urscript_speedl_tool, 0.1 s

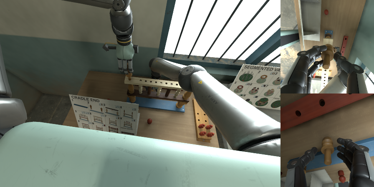R 97 768 449, -5 99 -13, 92 0 -39, 53, tips 0 -36 145, 23 35 146, 0 35 146, -23 35 146. L -64 419 391, -1 100 -4, 13 4 99, 31, tips 0 26 145, 23 -10 146, 0 -23 148, -23 -10 146. Base. Head 8 60. Camera 1542, 0 87 50, 100 0 0

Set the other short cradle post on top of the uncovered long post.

speedl(in_tool([0.001, -0.004, 0.001, 0.00, 0.00, 0.00]), a=5) # right
rq_move(146) # right
set_thumb([0.000, 0.000, 0.000]) # right
set_index([0.000, 0.000, 0.000]) # right
set_middle([0.000, 0.000, 0.000]) # right
set_ring([0.000, 0.000, 0.000]) # right
speedl(in_tool([-0.004, -0.001, 0.019, 0.00, 0.00, 0.00]), a=5) # left
rq_move(222) # left
set_thumb([0.000, 0.000, 0.000]) # left
set_index([0.000, 0.000, 0.000]) # left
set_middle([0.000, 0.000, 0.000]) # left
set_ring([0.000, 0.000, 0.000]) # left
set_base([0.000, 0.000, 0.00])
set_head([0.00, 0.00])
